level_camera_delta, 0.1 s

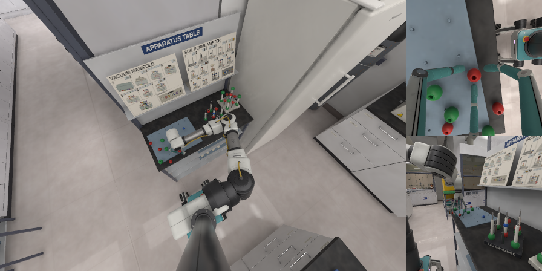R -198 1085 386, 0 100 0, -18 0 -98, 45, tips 0 -28 199, 25 15 199, -25 14 199. Base. Camera 1110, 0 90 44, 100 0 0

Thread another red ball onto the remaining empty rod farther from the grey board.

R500501500500500500498t500502500i498499500m502499500 B500500500
